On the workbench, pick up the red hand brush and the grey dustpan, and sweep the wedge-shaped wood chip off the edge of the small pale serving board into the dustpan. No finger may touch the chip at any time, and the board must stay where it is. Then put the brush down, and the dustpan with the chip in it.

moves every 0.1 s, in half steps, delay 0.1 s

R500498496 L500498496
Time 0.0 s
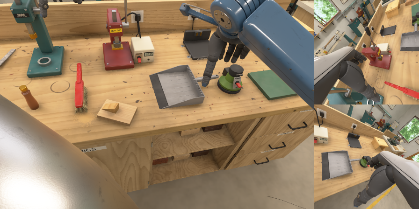C548 R556596382500600500553500585136t521485675i530648677m506649678r482650673l460647646e615574279 L413584451500600499447499415136t521515675i530352677m506351678r482350673l460353646e323585372

R502504506500496500500t500503501i500497501m500496500r500496500l500497501 L500506492500504500500t500497501i500503501m500504500r500504500l500503501
R505514522500490498500t500507501i500493501m500493500r500493500l500495503 L503520488502510500500t500493501i500507501m500507500r500507500l500505503
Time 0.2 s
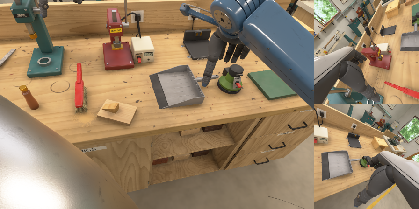C548 R556597383500600500552500586136t521486676i530647678m506647678r482647673l460645647e614574279 L413585450500600499446499416136t521514676i530353678m506353678r482353673l460355647e323585372

R511530543500484496500t500510501i500490501m500490500r500490500l500493504 L503540482504520502500t500490501i500510501m500510500r500510500l500507504
R514542563500476494500t500511500i500490500m500490500r500490500 L505558476504528502500t500490500i500510500m500510500r500510500
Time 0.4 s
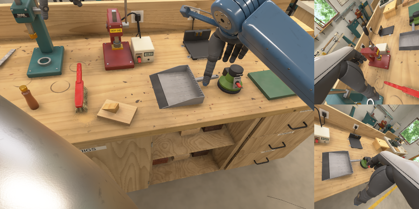C548 R557599387502600499548500588128t521492677i530640678m506642678r482642673l460642649e614575280 L414588449499600501441500419128t522508677i530360678m506358678r482357673l460358649e322589370

R517552577500470492500t500510500i500491500m500489500r500490500l501494503 L506570470504534504500t500490500i500509500m500511500r500511500l501506503
R519556583500468492500t500510500i500490500m500489500r500490500l501494503 L508576470504536504500t500490500i500510500m500511500r500511500l501506503
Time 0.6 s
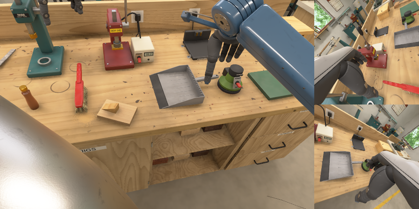C548 R559604395504600498538500593115t521499677i530634678m506635678r482636673l460639650e612577282 L414595447498600502432500427115t522502677i530366678m506365678r482364673l460361650e322594366

R519558585502468492500t500510500i500490500m500489500r500489500l500492503e480516527 L508576470506536504500t500489500i500510500m500511500r500511500l500508503
R519558585502468492500t500511500i500489500m500490500r500489500l500491503 L506578468506536502500t500489500i500511500m500511500r500510500l500509503
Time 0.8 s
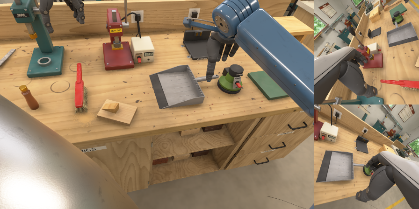C548 R561610404507600498527500596102t521505677i530627678m506628678r482629673l461633653e610578285 L415604444497600505423501436102t522495677i530373678m506372678r482372673l461367653e322600362

R519556583504468492500t500511500i500490500m500490500r500489500l500493503 L506576466504538502500t500489500i500510500m500511500r500510500l500507503
R519556583504468492500t500511500i500489500m500489500r500490500l500493501 L506576468504536504500t500489500i500511500m500511500r500511500l500507502
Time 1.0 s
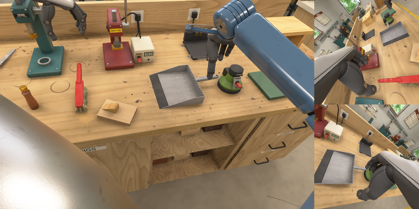C548 R563616413510599498515500599088t521512677i530621678m506621678r482622673l461628654e608579289 L415612441497600507415501447088t522488677i530379678m506379678r482378673l461372654e322606358

R521556585504468492500t500510500i500490500m500489500r500489500l500491501 L508578470504536504500t500490500i500511500m500510500r500511500l500509501
R521558585504468492500t500502500i500500499m500495500r500495500l500490500 L506584470504536504500t500491500i500505500m500505500r500505500l500510500
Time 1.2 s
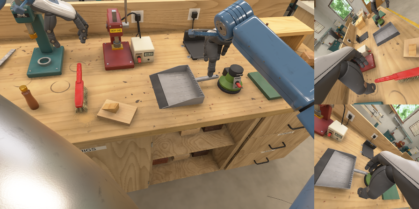C548 R565622422513599499504501600074t521518677i530614678m506614678r482615673l461622655e605581293 L416620439496599509409501459074t522481677i530386678m506386678r482386673l461378656e322610355

R519562583504468492500t500508499i500496499m500498499r500495500l500490500 L506588474504532502500t500498500i500504500m500505500r500505500l500510499
R517564581504468492500t500499500i500498500m500498500r500499500l500501500e457512547 L503590478502524502500t500498500i500503500m500504500l500503500
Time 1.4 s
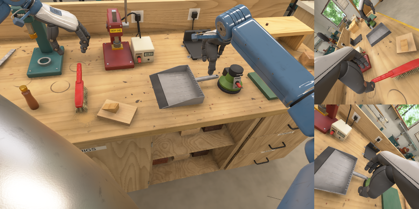C548 R567629431515599500492501600072t521520676i530614678m506612678r482612673l461615655e601582298 L417629436497599511405500470068t522478677i530389678m506389678r482388673l461385655e322614351

R516568567504474494500t500502500i500495500m500496500r500497500l500501500 L503578486502514500500t500501500i500501500m499500500r500503500l500503500
R513572549504482494500t500501500i500499500m500500501l500497500 L500556492t500492499i500505499m500501499l500502500
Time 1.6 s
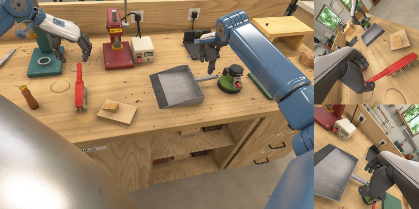C548 R569636439517599502482502598068t521521676i530611678m506610678r482611673l461618655e596582302 L417638435497599512403500476066t522478677i530391678m506391678r482390673l461386655e322617347

R507568524504490496500t501516498i500493499m500497499 L500530494t500499500i500501500m500501500l500501500
R504550506t500501500i500499500m500499500l500501500 L500510496t500498500i500502500m500501500l500501500
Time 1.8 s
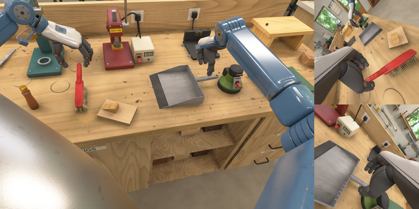C548 R569644443518598503478502597057t522530676i530607677m506609677r482609673l461613655e593586304 L417643435497599512403500476061t522474676i530393678m506391678r482391673l461387655e322619345

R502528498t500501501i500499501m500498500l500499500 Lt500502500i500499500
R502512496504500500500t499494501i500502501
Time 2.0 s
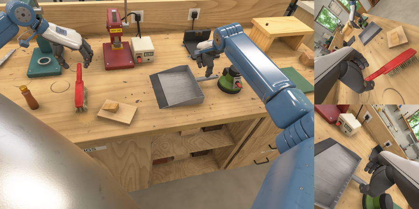C548 R570647443519598503478501597060t521527676i530608678m506609678r482609673l461614655e593588304 L417643435497599512403500476062t521475676i530393678m505391678r482391673l461388655e322619345

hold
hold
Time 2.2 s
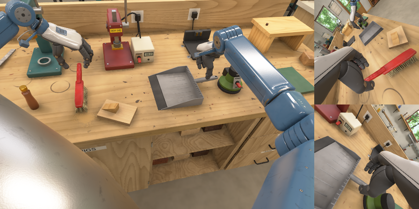C548 R570647443518598504477500597062t521525677i530608678m506608678r482609673l461612655e593588304 L417643435497599512403500476063t521476676i530392678m505391678r482391673l461388655e322619345

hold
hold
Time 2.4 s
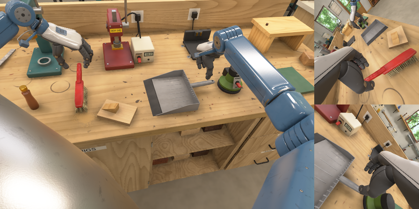C548 R570647443518598504477500597062t521525676i530608678m506608678r482609673l461612655e593588304 L417643435497599512403500476063t521476676i530392678m505391678r482391673l461388655e322619345

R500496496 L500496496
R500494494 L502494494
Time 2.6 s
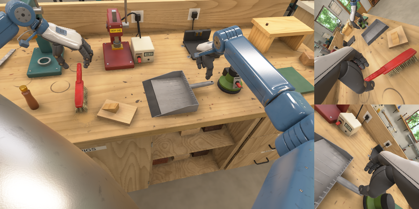C548 R570647443518598504477500597062t521525676i530608678m506608678r482609673l461612655e593588304 L417643435497599512403500476063t521476676i530392678m505391678r482391673l461388655e322619345

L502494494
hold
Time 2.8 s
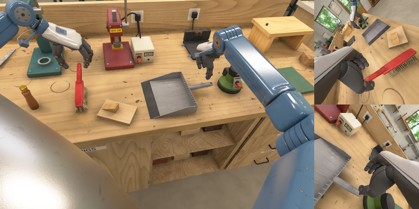C548 R570647443518598504477500597062t521525676i530608678m506608678r482609673l461612655e593588303 L417643435497599512403500476063t521476676i530392678m505391678r482391673l461388655e322619345

R500498496
hold
R498498494
R489496479 L500496496
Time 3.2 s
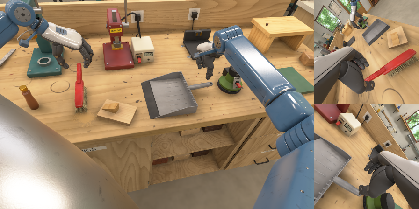C548 R570647443518598504477500597062t521525676i530608678m506608678r482609673l461612655e593588303 L417643435497599512403500476063t521476676i530392678m505391678r482391673l461388655e322619345

R478496463
R466496442
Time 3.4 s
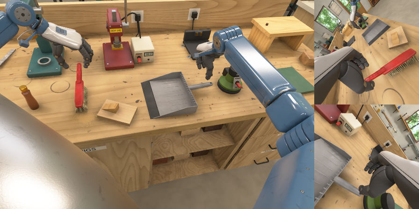C548 R568647441518598505477500597062t521525676i530608678m506608678r482609673l461612655e595589301 L417643435497599512403500476063t521476676i530392678m505391678r482391673l461388655e322619345

R458496431e524508467
R462496440e520502475
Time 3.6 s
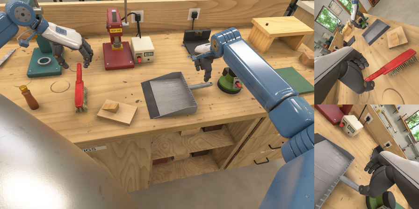C548 R564647434519598505478499597062t521525676i530608678m506608678r482609673l461612655e598590296 L417642435497599512403500476063t521476676i530392678m505391678r482391673l461388655e322619345

R473496458
R487498479
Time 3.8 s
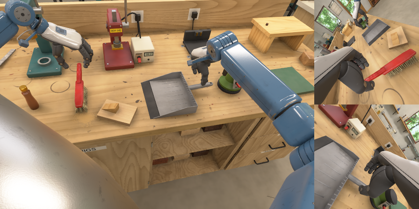C548 R561646429519598505478499597062t521525676i530608678m506608678r482609673l461612655e600590294 L417642434497599512403500476063t521476676i530392678m505391678r482391673l461388655e322619345

hold
hold
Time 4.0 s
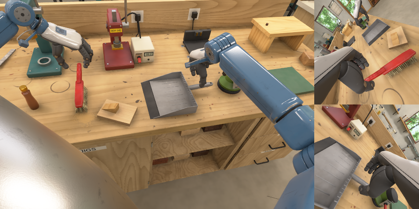C548 R559646427519598505477499597062t521525676i530608678m506608678r482609673l461612655e600590294 L417642434497599512403500476063t521476676i530392678m505391678r482391673l461388655e322619345

hold
R500514496t500502500i500498500m500498500r500498500l500499500 L502516500t500499500i500501500m500501500r500502500l500501500
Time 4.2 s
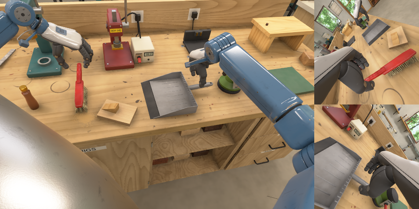C548 R559647428519598504477500597062t521525676i530608678m506608678r482609673l461612655e600590294 L417643435497599512403500476063t521476676i530392678m505391678r482391673l461388655e322619345

R502534496t500505500i500494500m500495500r500495500l500496500 L502536502500502502500t500496500i500504500m500505500r500505500l500505500
R502550496r500495500l500496500 L502552502r500505500e514522495
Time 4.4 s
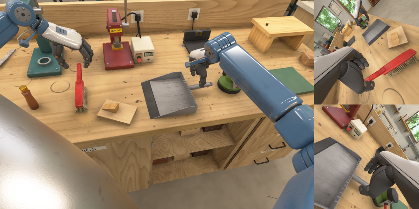C548 R560650427519598504478500597058t521526677i530606678m506606678r482607673l461611655e600592293 L417646435497599512403500477060t522475676i530394678m505393678r482393673l461390655e323620345

R500550498t500504500i500494500m500495500r500495500l500496500 L502552502500502500500t500496500i500504500m500505500r500505500l500505500
R498544496500500500500t500504500i500494500m500495500r500495500l500496500 L502548498t500496500i500504500m500505500r500505500l500505500
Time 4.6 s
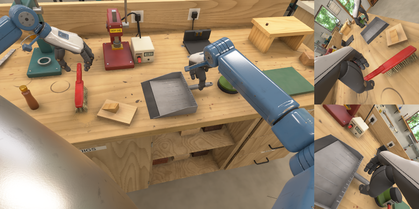C548 R560654427518598504477500597053t521529677i530603678m506603678r482605673l461608655e599595293 L417650435497599512403499477055t522472676i530396678m505396678r482395673l461393655e324623344

R500534496i500494500m500495500r500495500l500495500 L500536498i500504500m500505500r500505500l500505500
R500516496t500504500i500494500m500495500r500495500l500495500 L500518496t500497500i500504500m500505500r500505500l500505500
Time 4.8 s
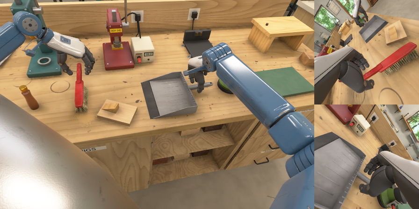C548 R560659427518598504478501597047t521531677i530599678m506600678r482601673l461606655e598597293 L417656436497599511403500477050t522470676i530398678m505399678r482399673l461396655e325624342

R500504496t500504500i500494500m500495500r500495500l500495500 L500504496t500497500i500504500m500505500r500505500l500505500
Rt500504500i500494500m500495500r500495500l500495500 Lt500496500i500504500m500505500r500505500l500505500
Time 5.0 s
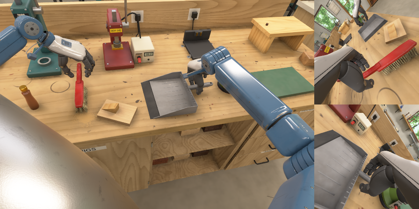C548 R560660427519598504477500597040t521534677i530594678m506596678r482597673l461602655e598597293 L417657436497599512403500477045t522468676i530401678m505403678r482403673l460400655e325624342

Rt500504500i500494500m500495500r500495500l500495500 Li500504500m500505500r500505500l501505500
Rt500504500i500494500m500495500r500495500l500495500 Lt499496500i500504500m500505500r500505500l501506500
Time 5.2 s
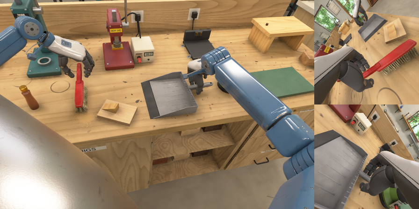C548 R560660427519598504478500597036t521535677i530591678m506594678r482595673l461599655e598597293 L417657436497599512403500477041t522466676i530403678m506405678r482405673l460402655e325624342

Rt500505500i500494500m500495500r500495500l500494500 Lt499496500i500504500m500505500r500505500l500505500
Rt500505500i500494500m500495500r500495500l500494500 Lt500496500i500504500m500505500r500505500l500505500
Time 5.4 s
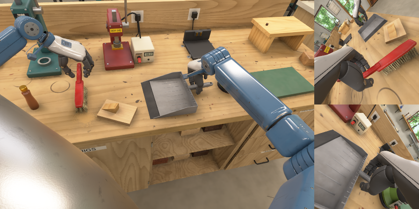C548 R560660427519598504478500597030t521538677i530588678m506591678r482592673l460596655e598597293 L417657436497599512403500477036t521464676i530406678m506409678r482408673l461406655e325624342

Rt500505500i500500499m500495500r500495500l501494500 Lt500496500i500504500m500505500r500505500l500505500
Rt500505500m500495500r500495500l501494500 Lt500496500i500504500m500505500r500505500l500505500
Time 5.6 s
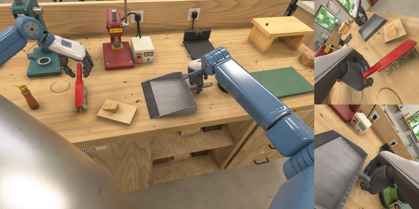C548 R560660427519598504478500597024t522541677i530584679m506587678r482589673l460592655e598597293 L417657436497599512403500477031t521462676i530408678m506412678r482411673l461409655e325624342

Rt500505500i500502500m500495500r500495500l500494500 Lt500496500i500504500m500505500r500505500l500505500
Rt499500500m500495500r500495500l500495500 Lt500495500i500504500m500505500r500505500l500505500
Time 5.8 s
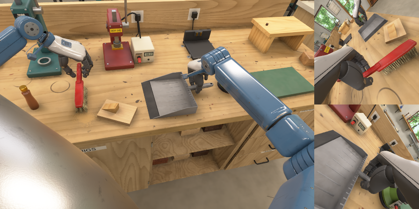C548 R560660427519598504478500597021t522543677i530586678m506585678r482585673l461588655e598597293 L417657436497599512403500477026t521460676i530411678m506415678r482415673l461412655e325624342

Rt500507498i500497499m500498499 Lt500495500i500504500m500505500r500505500l500505500
Rt502521493i500491496m500496497r500497499 Lt499500500i500504500m501500500r500505500l500506500
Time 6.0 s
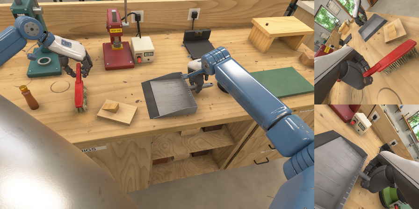C548 R560660427519598504477500597021t521543677i530586678m506583679r482583673l461585655e598597293 L417657436497599512403500477021t521458677i529414678m505417678r482418673l461416655e325624342

Rt503534488i499485495m500493496r500496498 Li500505500m500499500r500500499l500506500
Rt503535487i499485495m500491496r500495498 Lt500500499i500505500r500499500l500505500
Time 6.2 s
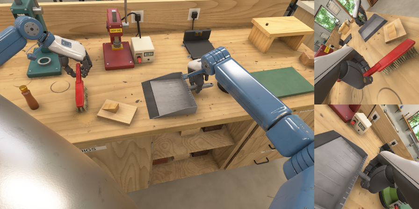C548 R560660427519598504477500597017t522546676i530584677m506584678r482583673l461584655e598597293 L417657436497599512403500478021t521458677i529416678m506417678r482420673l460419655e325624342

Rm500490496l500499500 Lt500499500i500502500
Ri500484494r501495498 Lt501485497i500505498m500504499r500501500l501497500
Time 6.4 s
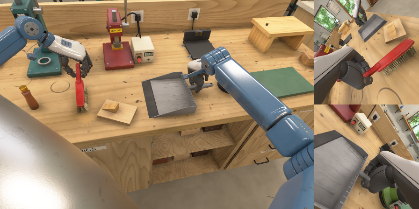C548 R560660427519598504477500597016t522547676i529584677m505584678r482583673l461584655e598597293 L417657436497599512403500477021t521459677i530418678m506417678r482418673l460423655e325624342

Lt503471492i499512495m501508497r500504499
Lt504463486i499518492m501510495r500505498l500497500
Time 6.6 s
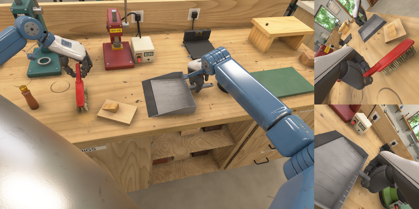C548 R560660427518598504477500597016t522547676i530584677m505583678r482582673l461583655e598597293 L417657436497599512403500477018t521456677i530417678m506418678r482418673l461421655e325624342

Lt504465487i499519492
Lt503465487i499521492m500511495r501505498l500502500
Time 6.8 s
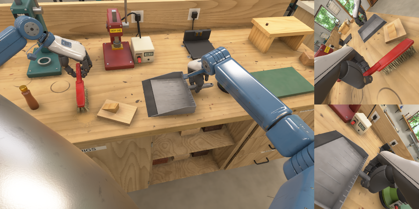C548 R560660427518598504477500597016t522547676i530584677m505583678r482582673l461583655e598597293 L417657436497599512403500478016t522454676i529417678m506418678r482419673l461419655e325624342

hold
Ll504507497
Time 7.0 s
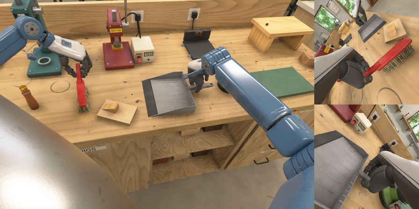C548 R560660427518598504477500597016t522547676i530584677m505583678r482582673l461583655e598597293 L417657436497599512403500478016t522454676i529417678m506418678r482420672l461420655e325624342

hold
hold
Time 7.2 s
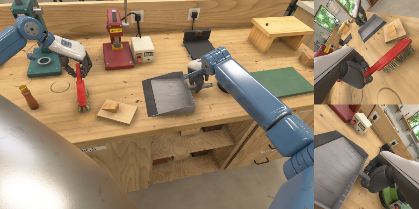C548 R560660427518598504477500597016t522547676i530584677m505583678r482582673l461583655e598597293 L417657436497599512403500478016t522454676i529417678m505418678r482420672l463424654e325624342

Ll502503498
Ll501503498
Ll501503498
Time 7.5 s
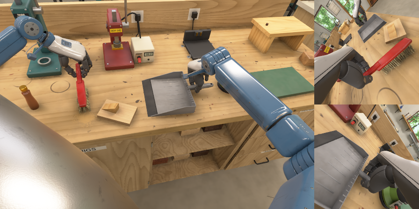C548 R560660427518598504477500597016t522547676i530584677m505583678r482582673l461583655e598597293 L417657436497599512403500478016t522454676i529417678m505418678r482420672l465429651e325624342

Ll501503498
hold
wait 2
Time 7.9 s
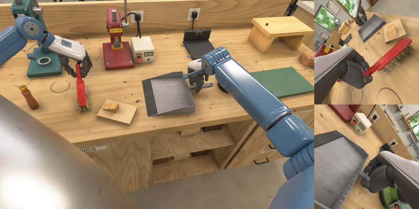C548 R560660427518598504477500597016t523547676i530584677m505583678r482582672l461583655e598597293 L417657436497599512403500478016t522454676i529417678m505418678r482420672l466431649e325624342

Rt501533488i499483494l504489496
hold
Rl503491496
